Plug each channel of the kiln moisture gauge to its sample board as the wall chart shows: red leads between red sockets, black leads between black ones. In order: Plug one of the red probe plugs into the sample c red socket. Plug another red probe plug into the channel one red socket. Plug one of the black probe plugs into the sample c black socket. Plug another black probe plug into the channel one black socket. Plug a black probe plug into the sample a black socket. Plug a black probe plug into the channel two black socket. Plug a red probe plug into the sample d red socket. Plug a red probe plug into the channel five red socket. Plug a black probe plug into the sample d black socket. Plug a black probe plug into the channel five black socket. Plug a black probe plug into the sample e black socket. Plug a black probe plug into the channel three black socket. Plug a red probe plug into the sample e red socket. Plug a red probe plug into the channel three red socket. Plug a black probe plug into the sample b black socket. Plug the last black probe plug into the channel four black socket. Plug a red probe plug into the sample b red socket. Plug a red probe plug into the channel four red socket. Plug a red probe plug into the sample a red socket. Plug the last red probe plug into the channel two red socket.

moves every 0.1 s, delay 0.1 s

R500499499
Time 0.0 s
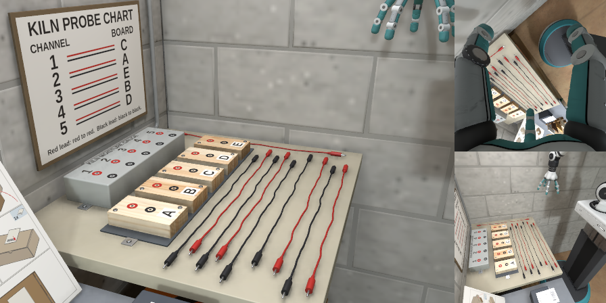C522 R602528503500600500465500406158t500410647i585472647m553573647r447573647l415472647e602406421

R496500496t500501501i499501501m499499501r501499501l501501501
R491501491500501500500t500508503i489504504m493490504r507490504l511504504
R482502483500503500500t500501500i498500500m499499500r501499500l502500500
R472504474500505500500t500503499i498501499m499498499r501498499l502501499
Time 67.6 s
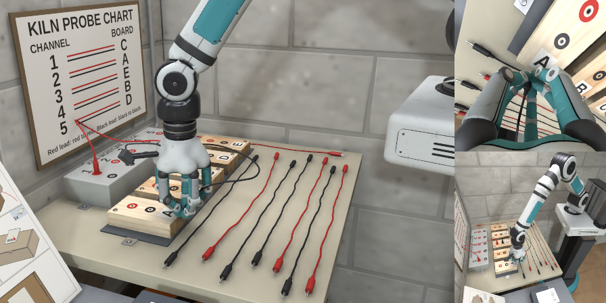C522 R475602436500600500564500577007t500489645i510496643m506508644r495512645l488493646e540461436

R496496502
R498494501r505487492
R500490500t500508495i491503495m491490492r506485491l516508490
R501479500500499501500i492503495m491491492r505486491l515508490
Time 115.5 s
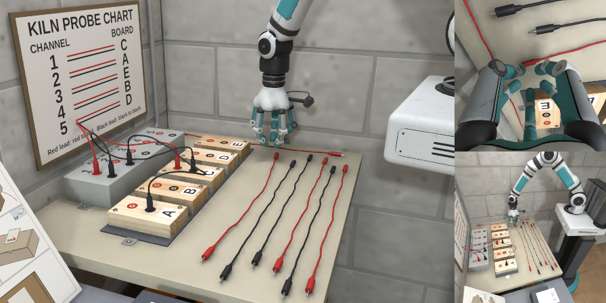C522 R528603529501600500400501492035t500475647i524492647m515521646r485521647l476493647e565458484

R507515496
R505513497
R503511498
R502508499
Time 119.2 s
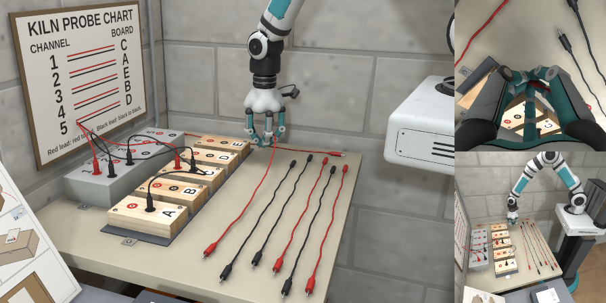C522 R520601522500600500464500407008t500488644i512493645m505512644r494508643l487496644e562456480

R487505503500481500500i484511488r512488489
R487505504500490500500
R488502505t501509494i487510490m495487491r510491491l510500494
R490500504t501507496i490509493m496489494r509493494l507499497
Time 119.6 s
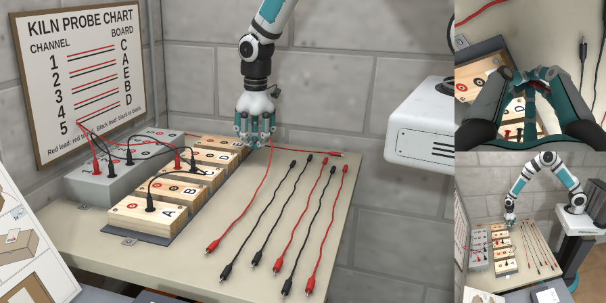C522 R514603523500600500494500400008t500488644i512493645m505512644r494508643l487496644e559459480

R492497504
R492496504l506499497
R493496503i488505493m494489493r506491494l507504496
R494496502t500507496i487505492m493488492r507490492l507505495
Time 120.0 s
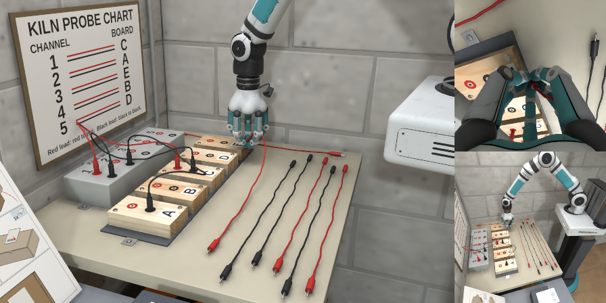C522 R510602525501600500494500400008t500488644i512495644m507511645r494509644l490494642e557461481

R496496502
R498494501t500509495i486506491m492487491r509488491l508504494
R499489500t500510494i484506490m491485489r510486489l510505493
R499479500t500511493i483507488l511505492
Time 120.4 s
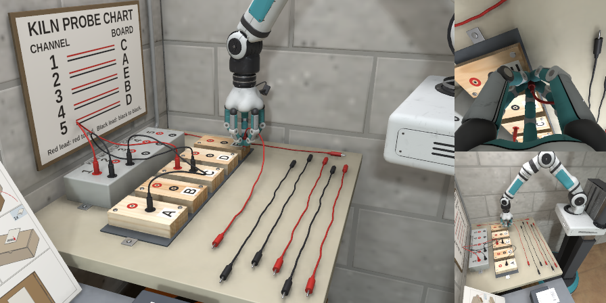C522 R508600525501600500494500400007t500489644i511495644m506511644r494509644l491496642e557460480

R499468500500501501500r511486488
R499456499500503500500t500509495i486506491m493487491r509488491l508504495
R497448499500504500500t500506497i489505494m495489493r507491493l505503497
R493448498499507499500t500507496i488505493m494489492r508490492l506503496
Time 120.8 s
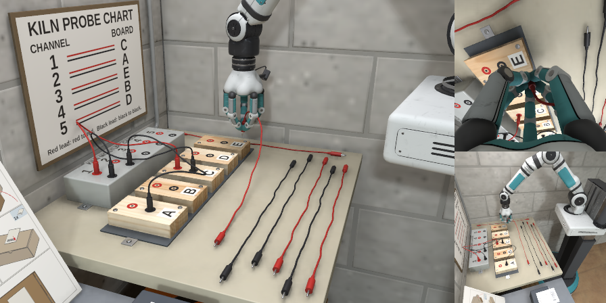C522 R507588525500600500491500400007t500489644i511495644m506511644r493508644l491496642e562454476

R489455497499511498500t500509495i485506491m493487491r509488491l509504495
R480471495499519498500t500511494i483507489m491485489r510487489l511505493
R472486493498527498500t500512493i482507488m491484488r511486488l512505492
R468496492497531497500
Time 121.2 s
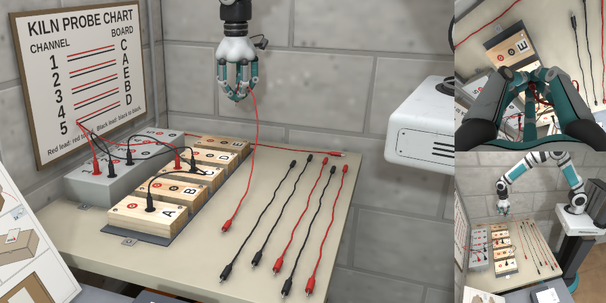C522 R501569524502600500473500404007t500489644i511495644m506511644r493508644l491496642e565449470

R466499492496532497500r511485488
R466499491496533498500
R467500491497533499500
R471506492497530499500
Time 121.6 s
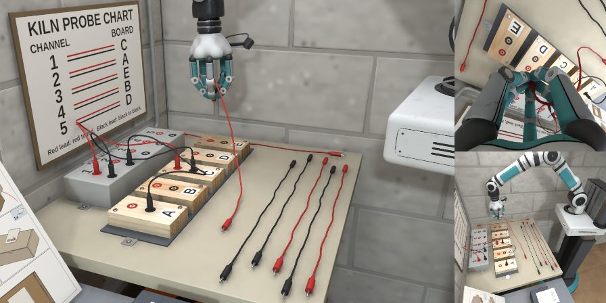C522 R486568520505600493431498427006t500489644i511495644m506511644r493508644l491496642e556456472

R477515494497524500500
R486528497498515500500
R494539499499508501500
R497544499500504501500t500507496i488505493m494489493r508491493l506503496
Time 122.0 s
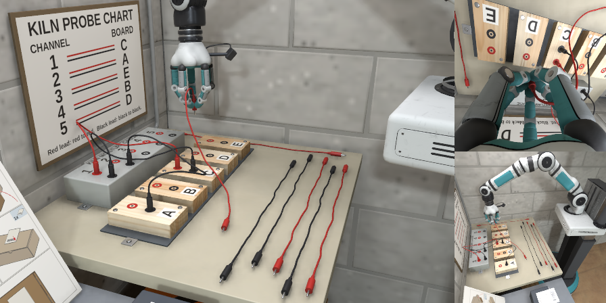C522 R475575517503599488410497456006t500489644i511495644m506511644r493508644l491496642e549465475

R500541500500502501500i487506492m494488492r508490492
R501529500t500509494i485506490m492486490r509488490l509504494
R501516500t500511493i483507488m491484489r511486489l511505492
R501507500500500500500t500510494i485506490m492486490r510488490l509504494
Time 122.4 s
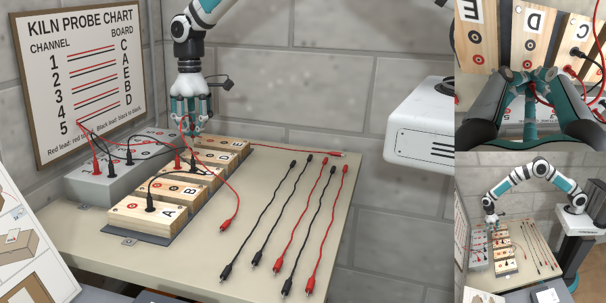C522 R474592517502599487408496460007t500489644i511495645m506511644r493508644l491496642e544473478

Rt500507496i488505493m494489493r508490493l506503496
hold
hold
hold
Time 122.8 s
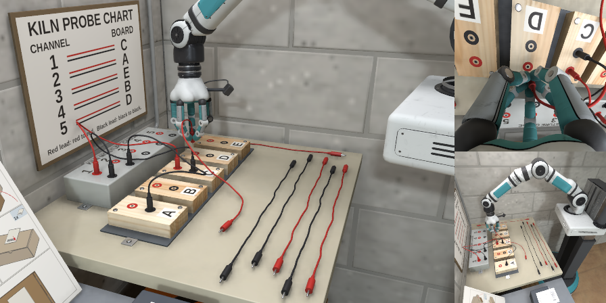C522 R474594517502599487408496460007t500489645i511495645m506511645r493508645l491496642e543474479

hold
hold
hold
hold
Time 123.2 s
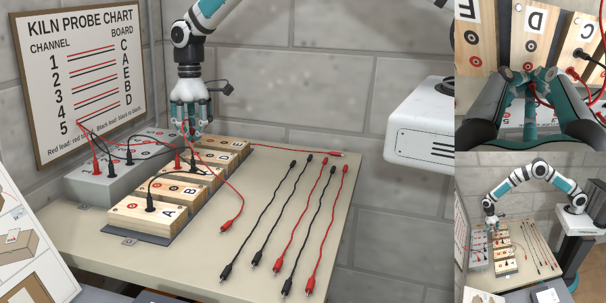C522 R474594517502599487408496460007t500489645i511495645m506511645r493508645l491496642e543474479

hold
hold
hold
hold
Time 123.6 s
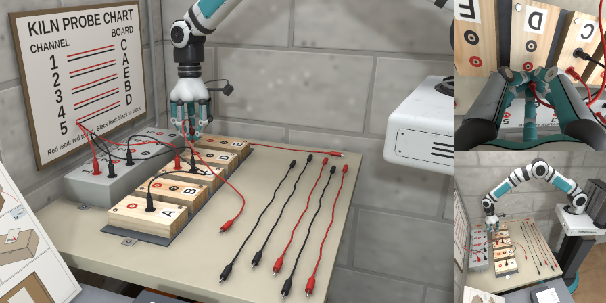C522 R474594517502599487408496460007t500489645i511495645m506511645r493508645l491496642e543474479

hold
hold
hold
hold
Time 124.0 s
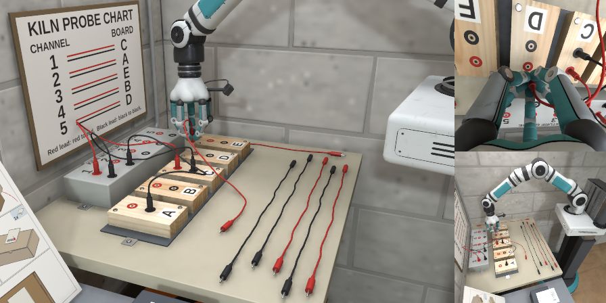C522 R474594517502599487408496460007t500489645i511495645m506511645r493508645l491496642e543474479

hold
Rt500508496i487506492m493488492l507504496
R502500500t500514491i479508485m489481485r513483485l515506489
R503501500499500501500t500516489i477509482m487479483r515481482l518507487
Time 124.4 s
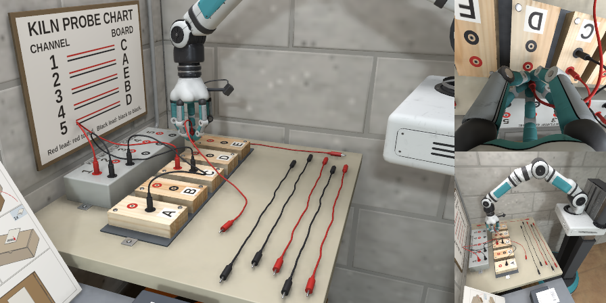C522 R474594517502599487408496460007t500489645i511495645m506511645r493508645l491496642e543474479

R503503500498500501500t500516489i477509482
R504504500498500501500
R504505500498500501500m487479482
R504504500
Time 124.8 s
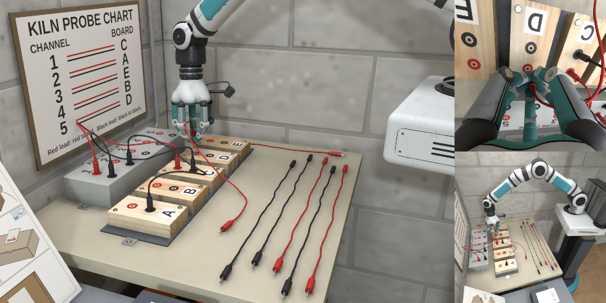C522 R475596517500599485408494460006t500490644i511495645m505511644r494508644l491496642e543475480

R503504500499500501500
R502504499
R502504500
R501504500
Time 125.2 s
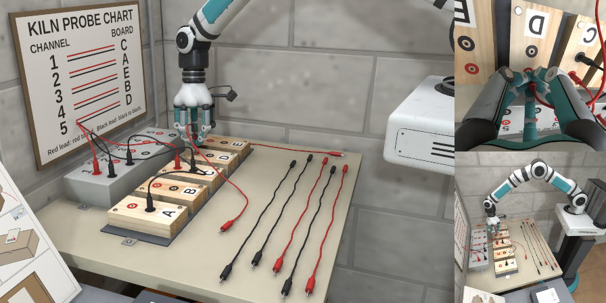C522 R476599517500599483408493460006t500490644i511495645m505511644r494508644l491496642e543476480

R501505500
R501505500
R502506500t500517488i474510480m486476480r516479480l519508485
R502507500t500520486i471511476m484474476r518476476l522509481
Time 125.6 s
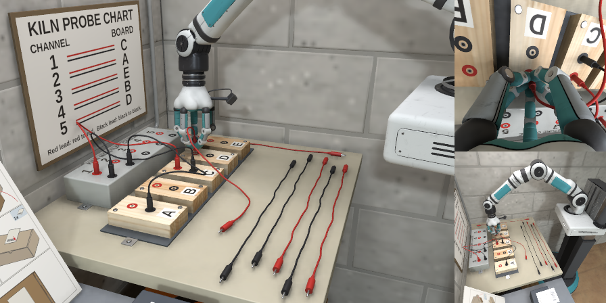C522 R475600517499599484408493460006t500490644i511495644m505511644r494508644l492496642e543477481

R502507500t500522483i468512472m482471472r520474472l525510478
R502508499i468511471m482471471
R502510499
R502511499i468512472
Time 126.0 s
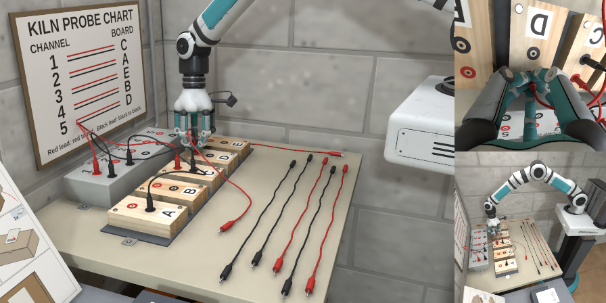C522 R475602517499599484408493460005t500490644i510495644m505511644r494508644l492497641e542478481

R502510500
R502511499
hold
R502511499
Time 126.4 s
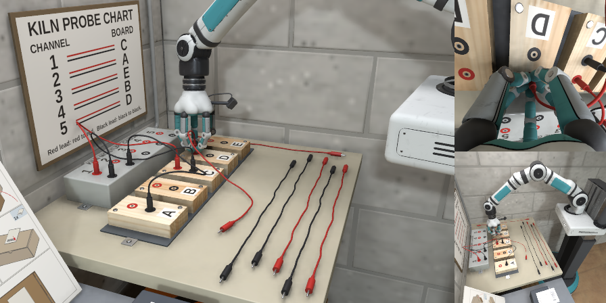C522 R475603517499599484408492460005t500490643i511496644m505511644r494508644l492496641e542479481

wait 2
R502509499t500515490i477508483m487480483r514481483l517506487
R502506499t500504498i494503497m497495497r504495497l504502497
R502504499t500499500i500501500m500500501r500501500l499500500
R502502499i500501500m500500499
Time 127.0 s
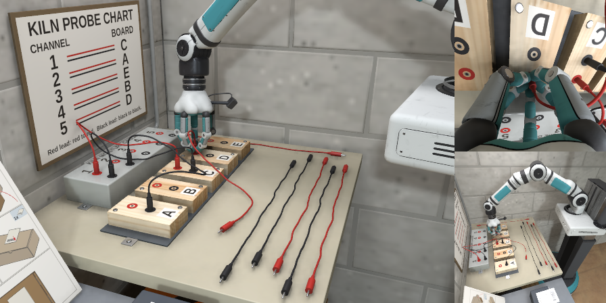C522 R475603517499599483408493460008t500489644i512495645m506512645r493509644l491496641e542479481

Rt500499499i500500499m500500499r500500499
R502500499i500500499m500500499r500500499l499500500
R502496499t500497500i503499499m502502500r498502500l497499500
R501491499t500491502i509498501m506506501r494508501l489497503
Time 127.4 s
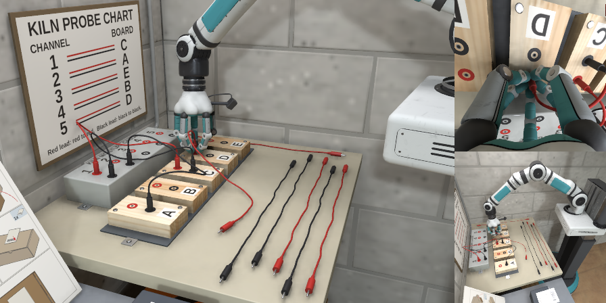C522 R476603517500599483408493460011t500487644i513495645m506513645r492511644l489496642e542478481

R501478500501500500500t500490502i510498501m508507501r492511501l486496504
R501464500503500500500t500492502i507498502r494508502l490497504
R501451499505500500500t500496501i504499501m503503501
R501442499506500500500t500498501m501501501r500501501
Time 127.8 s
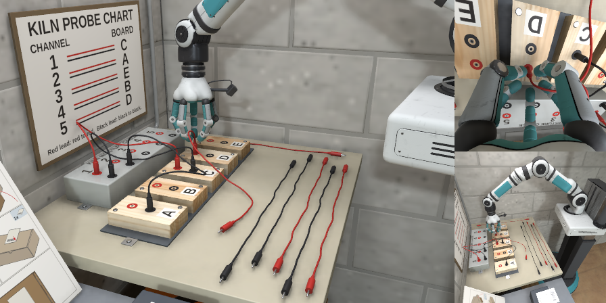C522 R475591517499599487408494460032t500477646i522492646m514520646r485520646l477492646e544473479

R501438500506500500500
R502439499506500499500t500499500
R503445492505504499500
R506454482504509499500
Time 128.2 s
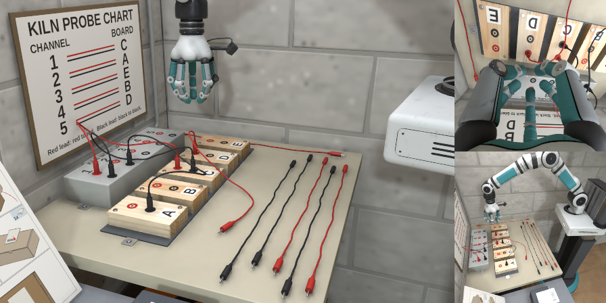C522 R476563516500600497407498462034t500475646i524492646m514520646r486520646l476492646e554455469

R510472467503517499500
R514488454502525499500
R516499445500529499500
R517505442500531500500
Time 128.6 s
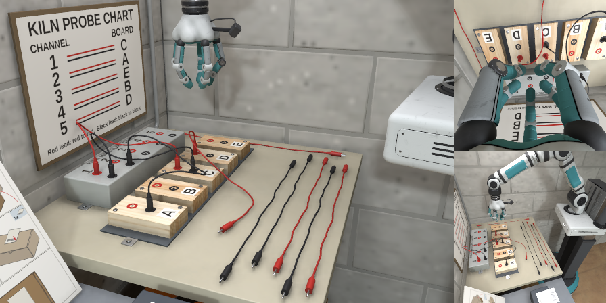C522 R480555500500600500401500490034t500475646i524492646m514520646r486520646l476492646e560448460

R517512442500532500500
R517517444499531500500
R516524447499529500500
R516530450499528500500
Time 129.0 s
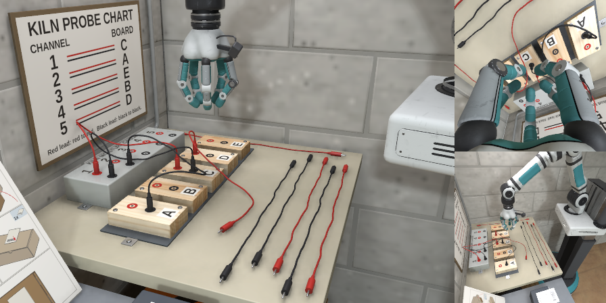C522 R487562475500600501407500536034t500475646i524492646m514520646r486520646l476492646e567441450

R515536453499526500500
R514540457499524500500
R512545462499522501500
R511548466499519501500
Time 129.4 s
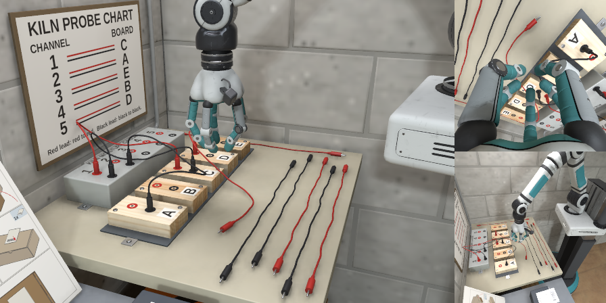C522 R493581453500600500430500571034t500475646i524492646m514520646r486520646l476492646e561443443

R510545471500516500500
R508539477500512500500
R505528487499507501500
R503516495499503501500
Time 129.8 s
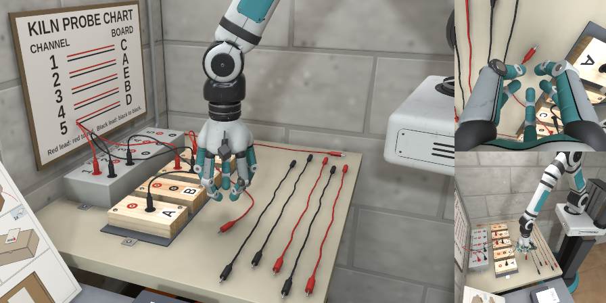C522 R496599442500600500444500583034t500475646i524492646m514520646r486520646l476492646e551450439

R502506499
hold
R502499500500500500500
hold
hold
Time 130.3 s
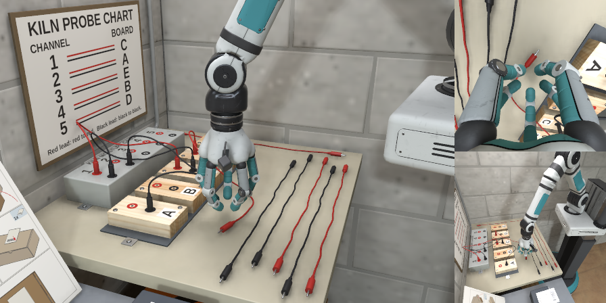C522 R496600442500600500445500583034t500475646i524492646m514520646r486520646l476492646e550451439

R501504498
R500509496
R500513493500501500500
R500515492
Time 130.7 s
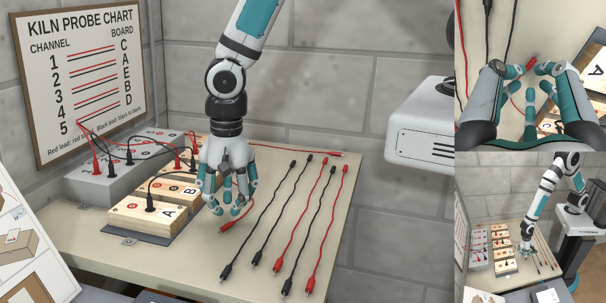C522 R496604440500600500445500584034t500475646i524492646m514520646r486520646l476492646e547454438

R501515493
R501513496
R501510498
R501508500
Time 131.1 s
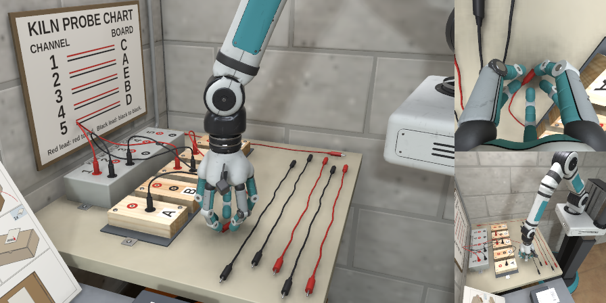C522 R495610438501600500446500584034t500475646i524492646m514520646r486520646l476492646e543458437

R501506500
R502507501
R503506501i503500502
R504505501500500500500t500501500i504500503m499499500r500499500
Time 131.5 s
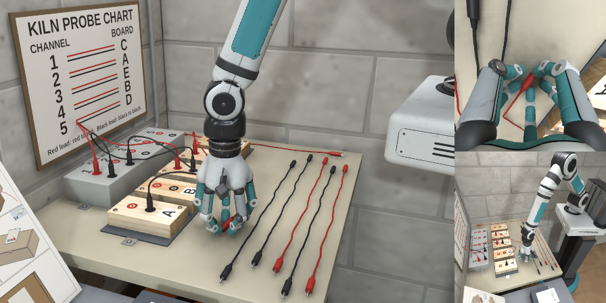C522 R495611438499600499446500584034t500475646i521492644m514520646r486520646l476492646e542458437

R504506502499500501500t500505500i501501503m497496500r502496500l504501500
R504506502497500501500t500508500i497502503m495493500r504493500l507502500
R504506502496500502500t500510500i495503503m494491500r506491500l510503500
R504507502497500502500t500504500i494503503m497495500r503496500l499500500
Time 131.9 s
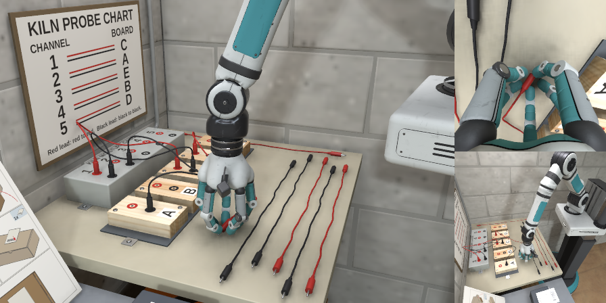C522 R495611437496600495446502584023t500481646i519493644m511516647r488516647l480493647e542458438

R505508502497500502500t500504500i493503502m497496500r500501500
R505509501497500502500t500503498i497502498m497495496r504494496l507503496
R505509502t500509495i490505493m492489491r510487491l517506492
R505509502500500499500t500513491i483507488m489484486r514481486l524508487
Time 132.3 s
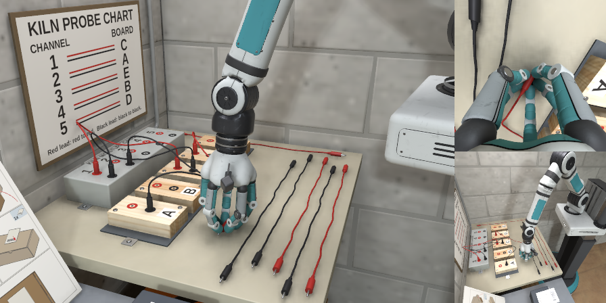C522 R495612438491599490446504584011t500487645i519493645m507509644r491514646l483493645e543457441

hold
Rm490487489
hold
hold
R505502502502500498500
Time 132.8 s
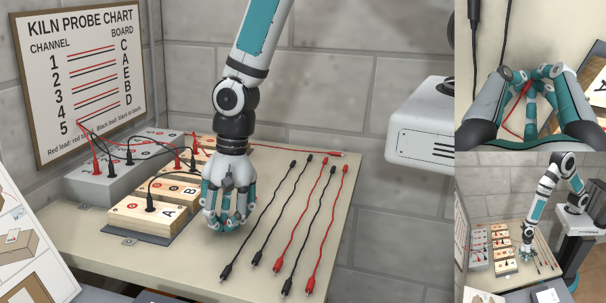C522 R495612437491599489446504584008t500488644i517494643m506508643r494513645l487492644e543457441

R505497503503500497500
R505489505504501496500i486505492l517510488
R505480507506504495500
R504475509506511495500t500508495i494501497m492490492r506486491l512509491
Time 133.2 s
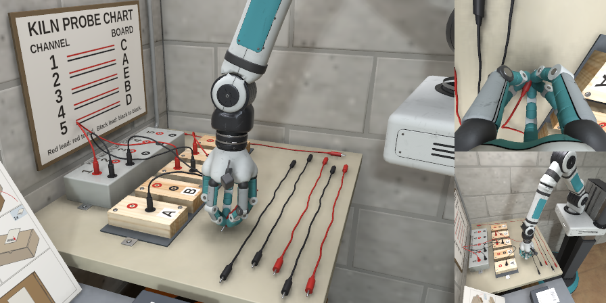C522 R496607440496600495448502586007t500488644i512496642m506508643r495512644l488492644e546454440

R502475511504518496500t500507496i496500498m493492493r505488492l510509492
R499484512502525497500t500506497i497500499m494493495r504488493l509509494
R495494512501530499500m494493494
R494499510501533499500t500507496i496501498m493492493r505487492l510510493
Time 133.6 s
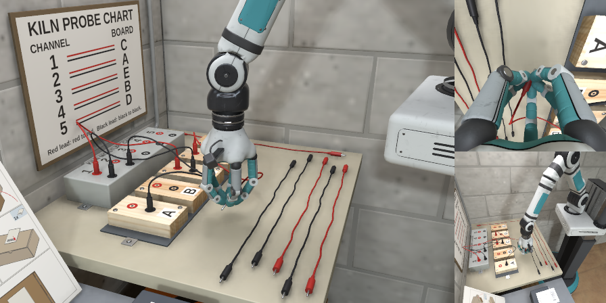C522 R496601444500600499476501597008t500488644i513496642m506508643r495512644l487492644e550451440

R493500510501534500500t500509495i494501497m491490492r506486491l513511491
R493500510500533500500t500511493i492502495m490489490r507484489l515511489
R494499510500533500500i491502495m489488490r508483489l516512489
R494499510500533500500r508483488
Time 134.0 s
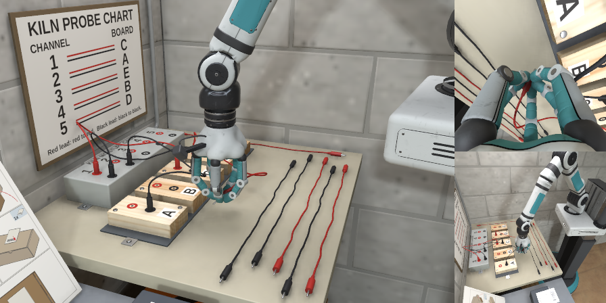C522 R492601448500600500526500597007t500488644i512496642m506508643r495512644l488492644e548453442

R493501510500531501500t500511494i488504493m490487490l516510489
R489503509500523501500
R487505508500513500500
R488504506501505500500t500509495i491503494m492489492r507485491l514509491
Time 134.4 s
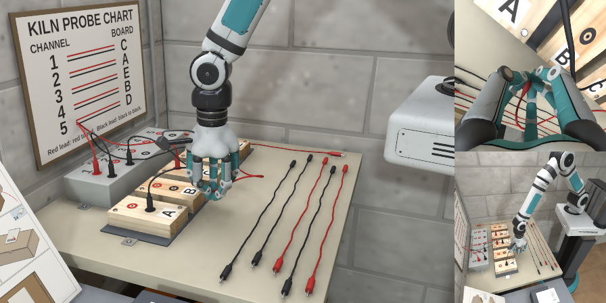C522 R487602453500600500563500578007t500488644i512496642m506508643r495512644l488492644e545456445

R490502505t500507496i494502496m494492494r505488493l511508493
R492499504500500501500
R493496504m493491494
R493495504
